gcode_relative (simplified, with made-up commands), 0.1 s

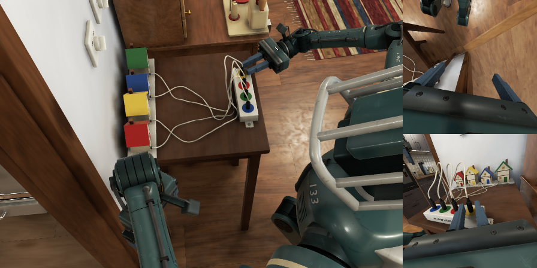R 473 -351 813, 51 86 -6, 86 -51 1, 23. L 369 253 1006, 0 0 -100, 0 100 0, 110. Base. Camera 117 426 1769, 31 -44 -84, -85 -52 -4

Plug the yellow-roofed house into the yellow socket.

T1 G91 G1 X-8.5 Y-9.9 Z6.1 A0.0 B0.0 C0.0 S29.8
